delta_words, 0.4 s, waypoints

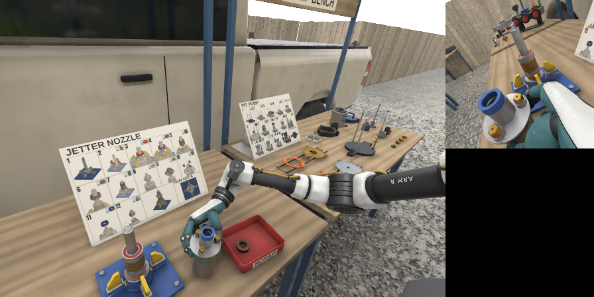R -26 498 373, 12 50 -85, -99 1 -14, 50, tips 10 13 124, 24 77 125, 6 79 125, -10 41 57, -22 41 52. Base. Camera 1377, 2 47 88, 100 -5 0

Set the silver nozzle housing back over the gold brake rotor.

R left 6 up 97 cw 1 close 15t510544487i498479495m499477493r500500500l500500500 B500500500
